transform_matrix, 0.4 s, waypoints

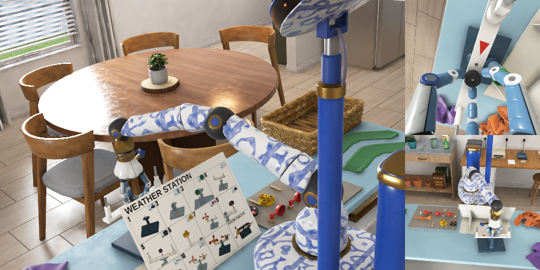R 651 202 157, 1 -2 -100, -99 13 -1, 39, tips 0 -28 146, 24 14 147, -24 14 147. Base. Camera -583 975 1048, 67 -60 -43, -70 -71 -10
matrix: -0.128 -0.992 0.009 0.651 -0.992 0.128 -0.018 0.202 0.017 -0.011 -1.000 0.157; gripper: 0.039; thumb: 0.000 -0.028 0.146; index: 0.024 0.014 0.147; middle: -0.024 0.014 0.147
base: 0.000 0.000 0.000

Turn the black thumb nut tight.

matrix: -0.125 -0.992 0.010 0.651 -0.992 0.124 -0.018 0.202 0.016 -0.012 -1.000 0.158; gripper: 0.034; thumb: 0.000 -0.023 0.146; index: 0.020 0.011 0.147; middle: -0.020 0.012 0.147
